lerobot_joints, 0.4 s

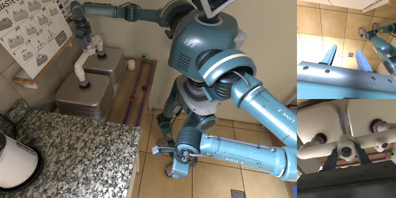R joints 67 55 -52 72 72 -103 35, 520 -439 340, 0 1 -100, -42 -91 -1, 49. L joints 67 104 -80 139 85 -78 5, 246 377 300, 0 -1 -100, -52 -85 0, 53. Torso joints 492. Base. Camera 416 543 927, -19 -62 -77, -96 27 2
{"right_j1.pos": 66.9, "right_j2.pos": 55.4, "right_j3.pos": -51.7, "right_j4.pos": 72.1, "right_j5.pos": 72.2, "right_j6.pos": -103.3, "right_j7.pos": 35.5, "right_grip.pos": 45, "left_j1.pos": 67.5, "left_j2.pos": 104.4, "left_j3.pos": -80.2, "left_j4.pos": 139.5, "left_j5.pos": 84.6, "left_j6.pos": -77.7, "left_j7.pos": 4.7, "left_grip.pos": 48, "t1.pos": 491.8, "forward.pos": 0.0, "left.pos": 0.0, "turn_left.pos": 0.0}

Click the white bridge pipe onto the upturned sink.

{"right_j1.pos": 67.3, "right_j2.pos": 55.1, "right_j3.pos": -51.7, "right_j4.pos": 71.8, "right_j5.pos": 72.2, "right_j6.pos": -103.8, "right_j7.pos": 35.4, "right_grip.pos": 36, "left_j1.pos": 67.4, "left_j2.pos": 104.5, "left_j3.pos": -80.2, "left_j4.pos": 139.5, "left_j5.pos": 84.5, "left_j6.pos": -77.7, "left_j7.pos": 4.7, "left_grip.pos": 48, "t1.pos": 492.3, "forward.pos": 0.0, "left.pos": -0.2, "turn_left.pos": 0.0}
